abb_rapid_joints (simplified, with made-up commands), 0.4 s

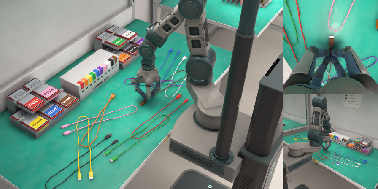R joints 40 -57 5 146 0 30 69, 406 -38 36, 0 0 -100, 62 -78 0, 5, tips 0 -14 156, 14 0 156, 0 10 155, -9 0 156. Torso joints 559. Base. Camera -368 1107 1201, 44 -62 -64, -82 -58 0
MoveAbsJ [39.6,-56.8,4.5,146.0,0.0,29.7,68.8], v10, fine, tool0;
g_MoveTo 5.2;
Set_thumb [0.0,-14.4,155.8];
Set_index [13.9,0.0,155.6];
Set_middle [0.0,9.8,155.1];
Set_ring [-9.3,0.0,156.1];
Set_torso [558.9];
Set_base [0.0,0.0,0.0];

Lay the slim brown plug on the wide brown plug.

MoveAbsJ [42.5,-65.6,10.8,141.5,0.0,28.0,74.7], v100, fine, tool0;
g_MoveTo 0.0;
Set_thumb [0.0,-5.4,151.8];
Set_index [0.0,0.0,147.6];
Set_middle [0.0,-3.2,147.6];
Set_ring [5.7,0.0,147.1];
Set_base [0.2,0.0,0.0];
